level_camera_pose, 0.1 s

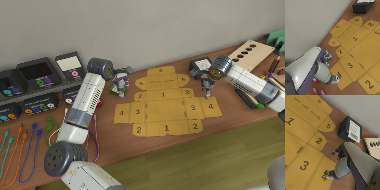R 237 677 600, -2 97 -23, 1 23 97, 39, tips 15 9 125, 15 83 126, 6 44 75, -10 40 66, -22 39 60. L -164 565 553, 3 99 -15, -19 -14 -97, 37, tips 15 -12 125, 15 -83 125, 6 -44 74, -10 -40 66, -21 -39 59. Base. Camera 736, -10 73 67, 99 14 0
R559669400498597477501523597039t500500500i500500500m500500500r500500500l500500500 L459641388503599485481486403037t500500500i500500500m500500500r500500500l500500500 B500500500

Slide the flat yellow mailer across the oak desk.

R559673400499597477501523597034t500501500i500498500m500499500r500501500l501500499 L454652394504598481472482406022t501487499i501514499m500500498r500500499l500500499
